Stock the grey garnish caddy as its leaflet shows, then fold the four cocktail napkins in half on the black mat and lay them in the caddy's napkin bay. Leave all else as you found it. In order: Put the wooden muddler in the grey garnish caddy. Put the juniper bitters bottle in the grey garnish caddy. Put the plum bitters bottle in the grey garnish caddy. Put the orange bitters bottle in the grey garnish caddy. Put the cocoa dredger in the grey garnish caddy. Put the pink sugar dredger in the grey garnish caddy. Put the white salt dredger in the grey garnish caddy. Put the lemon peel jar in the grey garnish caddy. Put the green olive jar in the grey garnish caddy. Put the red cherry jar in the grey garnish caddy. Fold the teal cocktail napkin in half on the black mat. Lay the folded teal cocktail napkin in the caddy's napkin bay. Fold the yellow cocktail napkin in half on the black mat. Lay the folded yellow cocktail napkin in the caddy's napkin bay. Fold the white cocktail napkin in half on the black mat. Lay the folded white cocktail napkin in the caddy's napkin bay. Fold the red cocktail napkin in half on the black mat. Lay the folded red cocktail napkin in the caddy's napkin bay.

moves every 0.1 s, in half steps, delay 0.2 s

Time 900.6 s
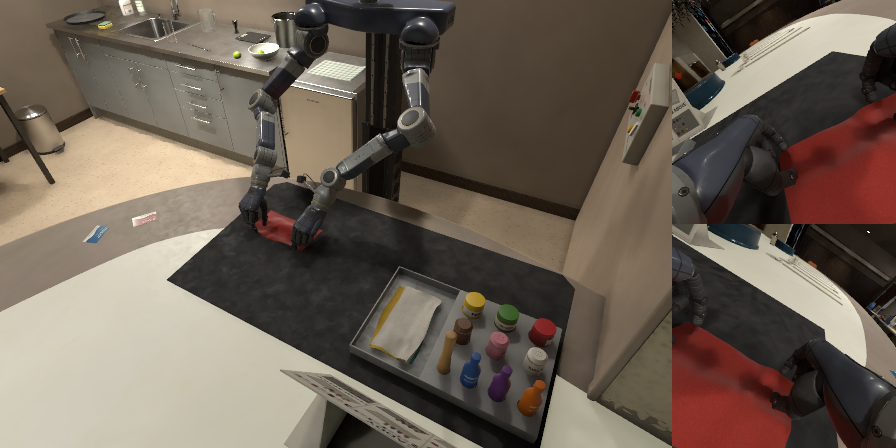C543 R426745513508597478452484413018t515524624i515570625m507543574r490540566l479539560e421687625 L463745492477597495549516585018t515476624i515429626m507456574r490460566l479461560e555659526

Rt500507499i500494499m500500498r500500498l500501498
R500504500t500509498i501492498m500500497r500500497l501500497 L500500500
R498504498t500507499m500500497r500500497l501500497 L498502498
R499502496t500502500i500499500m500500497r500500497l500500497 L497502495t500501501
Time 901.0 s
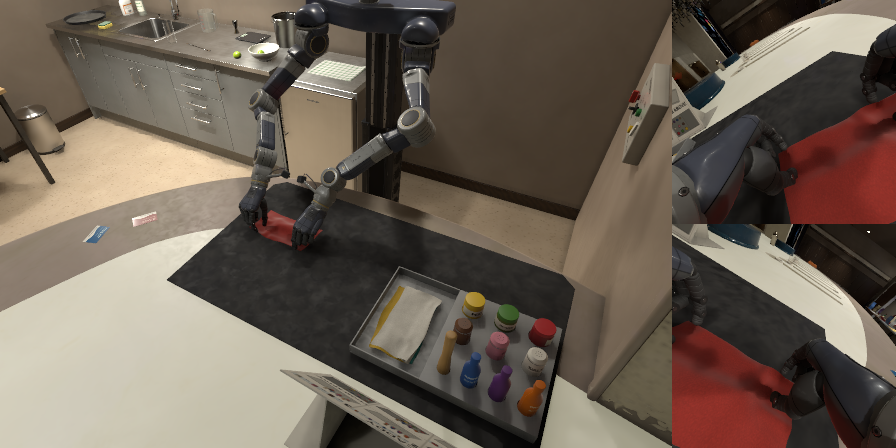C543 R426746514508597478452484413015t516526624i515567625m507543573r490540566l479539559e421687625 L463745493477597495549516585018t515475624i515429626m507456574r490460566l479461560e555660526

R497500493t499498501i499502501m500500497r500500497 L497502495
R495500493t499497501r500501498 L497502493
R496502491m500501499l500501500 L496502491
R496504491i500501501m500500501r500501501 L496502489
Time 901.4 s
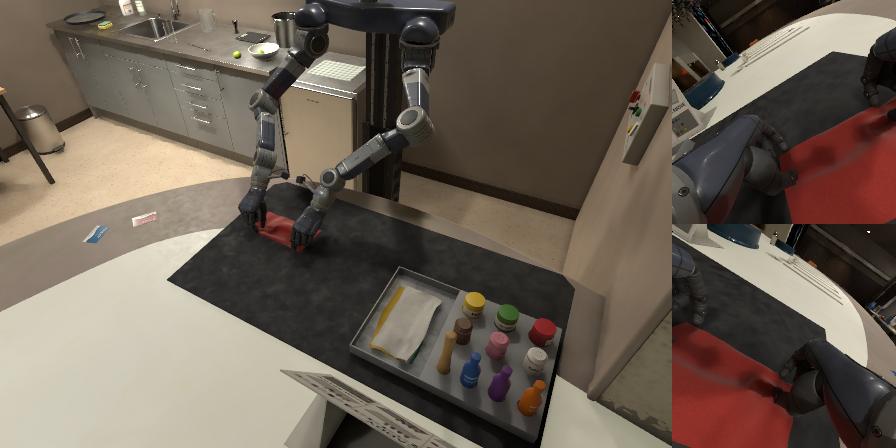C543 R425746512508597478452484413008t516530623i516564624m507543569r490540561l479539555e421686623 L462745492477597495550516585020t515478625i515430626m507456574r490460566l479461560e554659526

R493504493t499495501i499506501m500500502r500500502l500500502 L496502491t500498499
R495504493t499494501 L496502491
R495504493m499500502r500500502 L495502493
R497504495t499497500i500501500m499500502r500500502l500500502 L497502495t499499500
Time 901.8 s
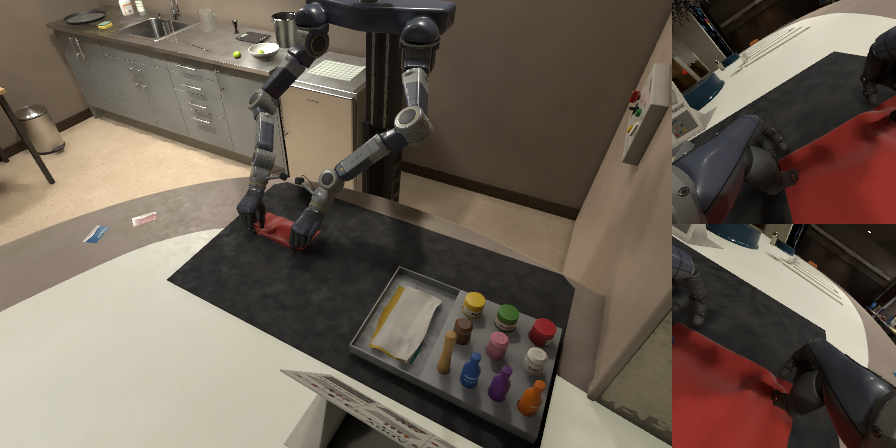C543 R424746511508597478453485413013t516527624i515566625m507543569r490541562l478540556e421685622 L461745490477597495549516585019t515477625i515430626m507456574r490460566l479461560e552659526

Rm500500502r500500502 L499502496
R498506500m500500502r500500502l500500502
Rt499501500m500500502
Rt499502500m500500502
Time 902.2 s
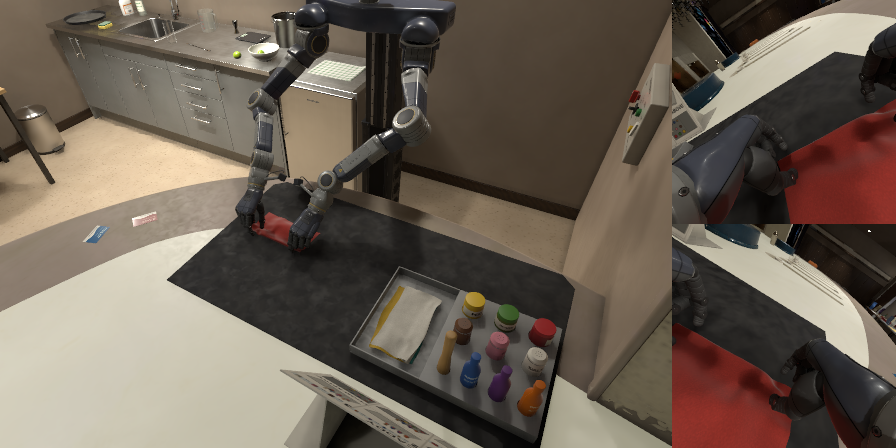C543 R424745509508597479452485413021t515521624i515570625m506543572r490541564l478540558e421685620 L460745489477597495550516585019t516476624i515430626m507456574r490460566l479461560e551659526

Rt498503500
Rt498504500
hold
R496504497t498505500 L500502498t498499500
R495504495498500502500 L498502498
R495504493t499505499 L498504498
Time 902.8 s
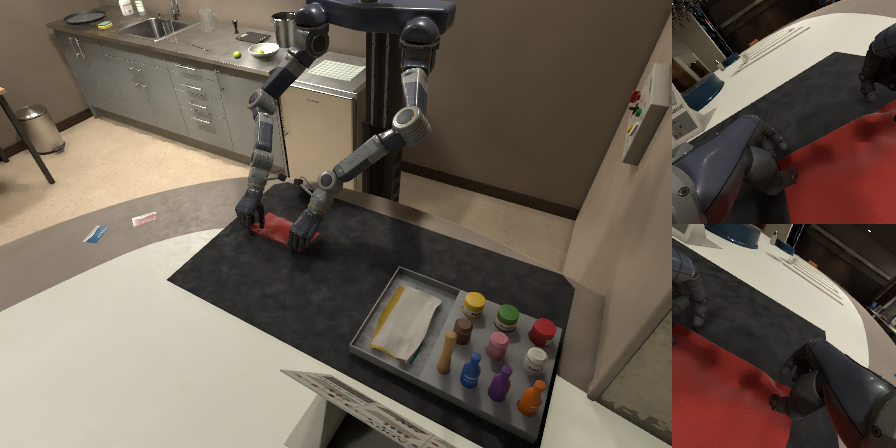C543 R423745509508597479452485413021t515521625i515570625m506543574r490541566l478540559e421684620 L460745488477597495549516585018t515476624i515430626m507456574r490460566l479461560e551659526

R495502493t499504499 L499502496
R495502493 L499502496
R497502493 L499502496
R497502495t500501500
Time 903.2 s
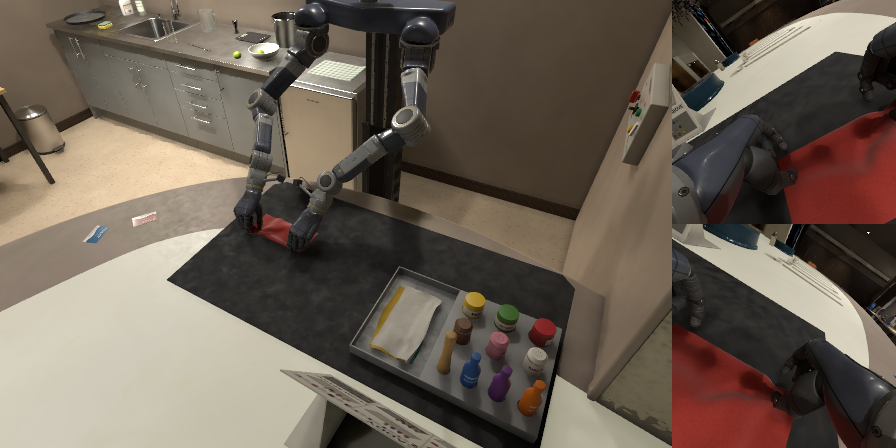C543 R422746508508597478453484413016t514526624i515570625m506543574r490541566l478540559e421684619 L460745488477597495549516585018t515476624i515430626m507456574r490460566l479461560e551659526

R497502495t500499500
L500502500
hold
Lt500501500
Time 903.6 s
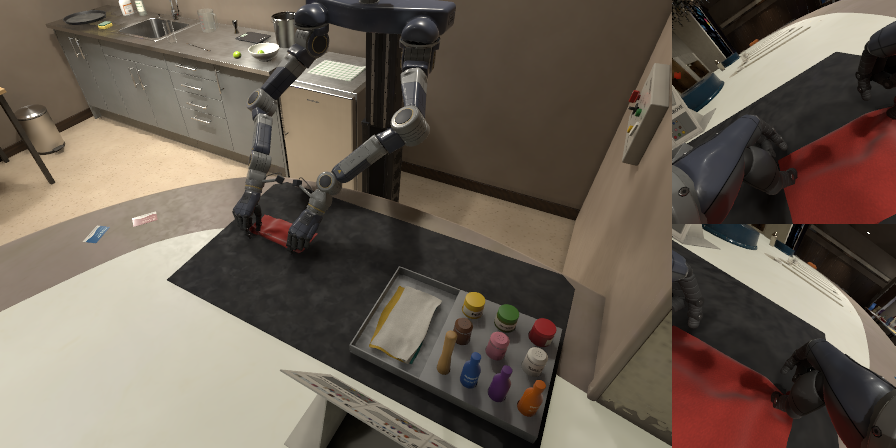C543 R422745506507597478453484413017t514525624i515570625m506543574r490541566l478540559e421683618 L460745487477597495549516585018t514476624i515430626m507456574r490460566l479461560e550659526

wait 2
R502500502500500500500t501500500 L502498500500500500500
R502494502502500498500 L502494502502500498500
R502486502504500499500 L502486502502500498500
R503478505505500497500 L502478502505500497500
R504476509505500495500 L504476503507500495500
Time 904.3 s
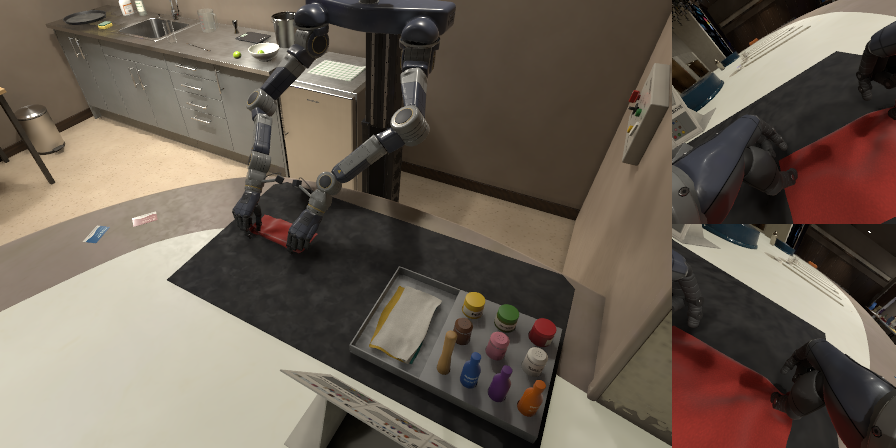C543 R421745506508597479452485413018t515524624i515570625m506543574r490541566l478540559e421682617 L459745487478597496550515586019t515476624i515430626m507456574r490460566l479461560e550657526

R504474509507500495500 L501474504507500495500
R503478507509500496500 L501478504509500496500
R503482505509500496500 L502482502509500496500e482470497
R504488503509500496500 L500488500507500495500e480474500
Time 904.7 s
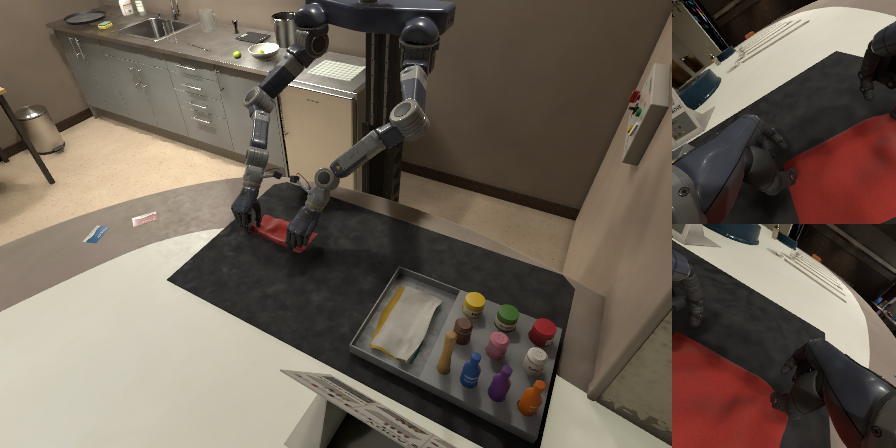C543 R422741507511598483452490413018t515524624i515570625m506543574r490541566l478540559e419680617 L460740487480598500550510586019t515476624i515430626m507456574r490460566l479461560e549652524

R504492503507500497500 L500492502507500495500
L502496502
hold
hold
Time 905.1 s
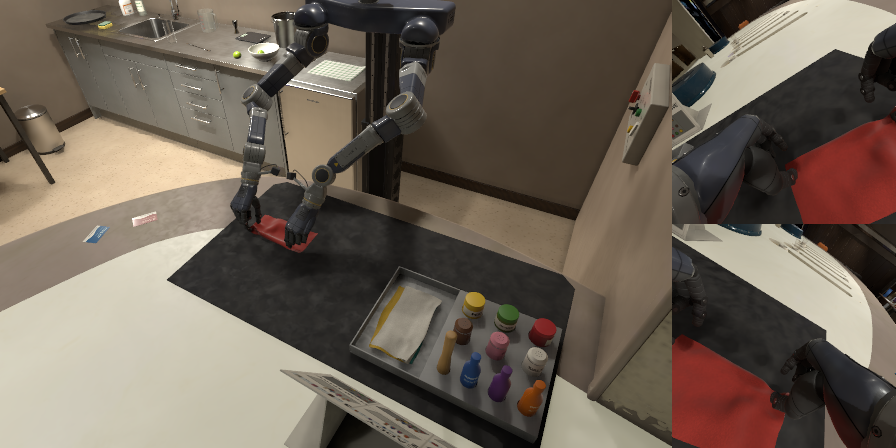C543 R422738508514598489452497412018t515524624i515570625m506543574r490541566l478540559e418677615 L459738487484598507550502587019t515476624i515430626m507456574r490460566l479461560e546646524

R502498502500500498500
hold
hold
R501502504 L500502502t501500500i500503499
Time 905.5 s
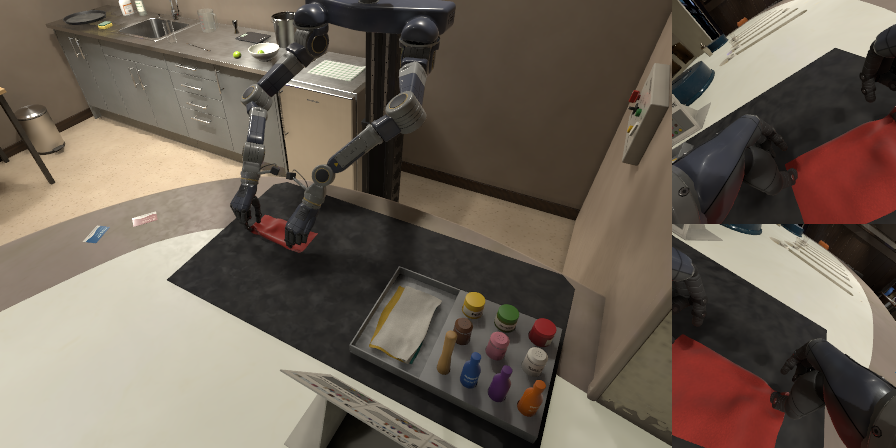C543 R422738508515598490452498412018t515524624i515570625m506543574r490541566l478540559e418677615 L460738487484599507550502587019t515476624i515430626m507456574r490460566l479461560e546646524

R501506504502500500500t500504499i501495499 L499506504502502500500t501495499i501507498l500500499
R501510504t500501500i500498500 L497510506t500497500i500503500l501500500
R501512504502502500500t500504499i500495499 L495512503502502500500t500496499i500504499
R501516506502502500500t501508498i501491498m500500497r500500497l501500498 L495514503502502498500t501491498i501509498m500500497r500499498l500499498
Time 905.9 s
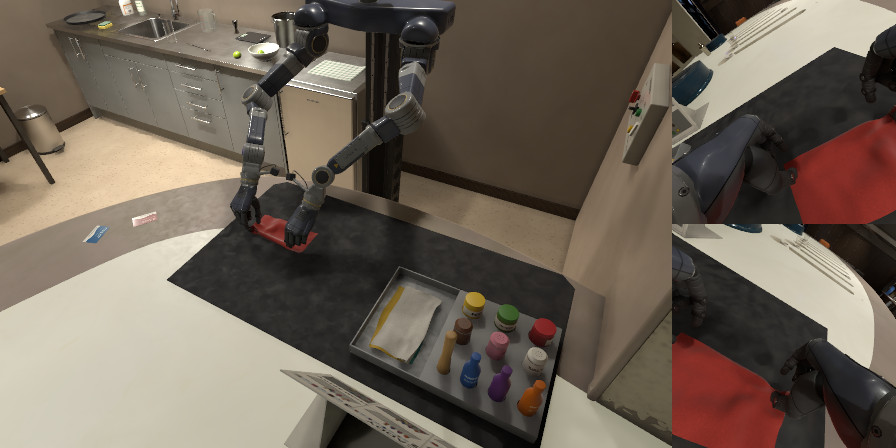C543 R422739508515598490452499412014t515526624i516568625m506543574r490541566l478540559e419678615 L459739487484598508551501586013t515473624i515434625m507456574r490460566l479461559e546648524

R501516506t500498500i500501500m500501500r500500501l501499500 L495516503502502498500t500501500i500499500m499500500r500500501l500499500
R499514504502500500500t499496501 L499516504i499495501r500500501l500500501
R501512504t499495502 L502512502m500500502
R502508502m500500501 L502508502t500502501
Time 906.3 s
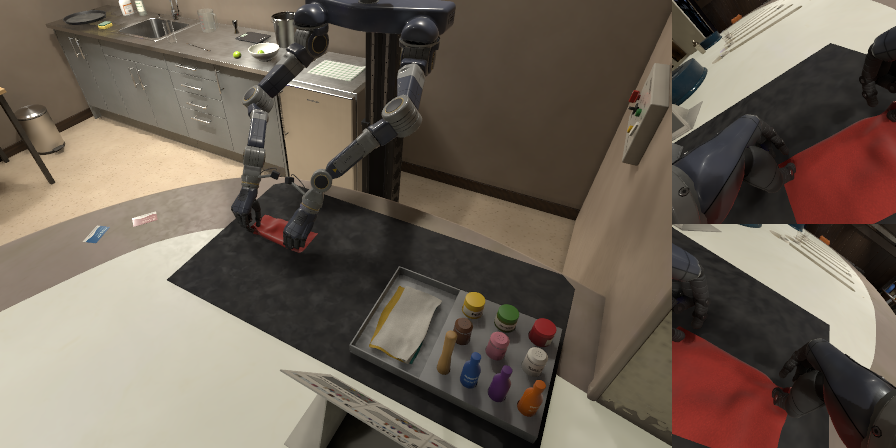C543 R422743509515599492451500413013t515527623i516566625m506544573r490540566l479539559e420679614 L458743488485598510552499586011t515472624i515435625m506456573r490460566l479461559e544651525

R502508502 L501508504
R502508502 L501508504
R504506503 L502506502
R502504502e499494494 L502504502
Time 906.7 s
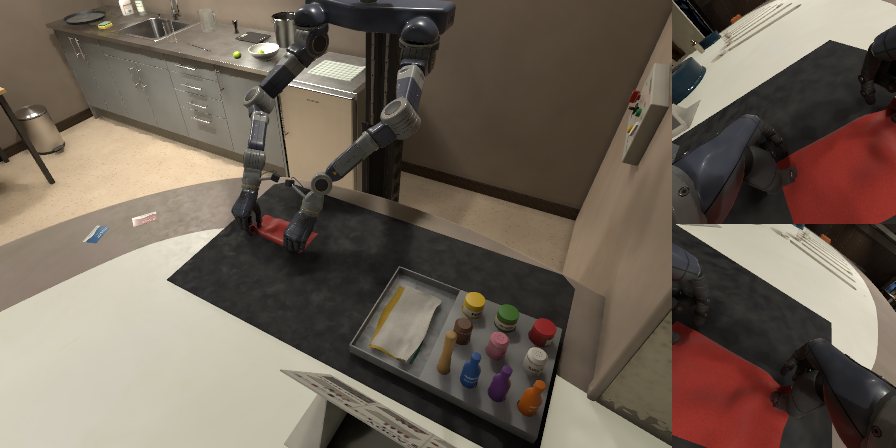C543 R422745509515599492451500413016t515525625i515568625m507544574r490541566l479539559e420679614 L458745488485598510552500585014t515474624i515433625m506456574r490460566l479461560e543653526

R502502502
L504500503
hold
hold
